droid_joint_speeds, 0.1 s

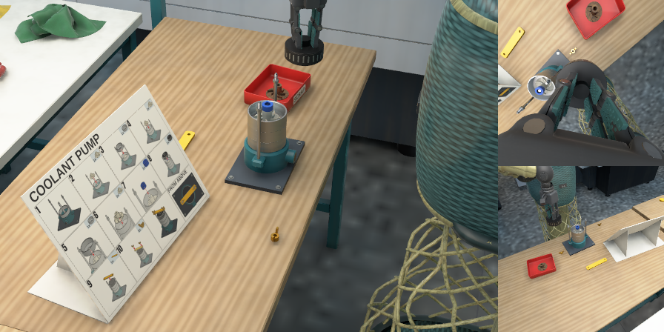R joints 144 50 45 136 -66 -69 -51, 495 -195 288, 0 -1 -100, -87 -50 0, 25. Torso joints 657. Camera 122 1357 1131, 25 -75 -61, -95 -31 0

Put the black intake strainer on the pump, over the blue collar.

[-0.19, -0.49, 0.25, -0.23, 0.17, 0.17, 0.18, 1.00, -0.001]
